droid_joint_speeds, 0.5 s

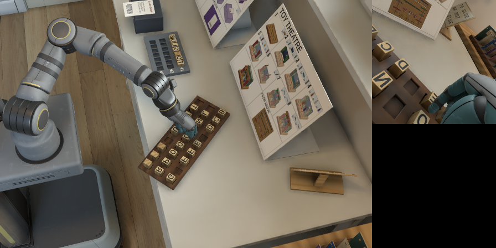R joints -60 69 -87 111 72 43 0, 517 -84 44, 0 0 -100, 66 -75 0, 16, tips 12 20 104, 12 59 105, 6 37 62. Torso joints 404. Base. Camera 290 -796 1255, 16 52 -84, 97 -26 3

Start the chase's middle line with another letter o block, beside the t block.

[0.02, 0.00, 0.05, 0.00, 0.04, -0.05, -0.04, 0.79, 0.000, 0.000, 0.000, 0.000, 0.000, 0.000, 0.000, 0.000, 0.000, 0.000, 0.000, 0.000, 0.000]
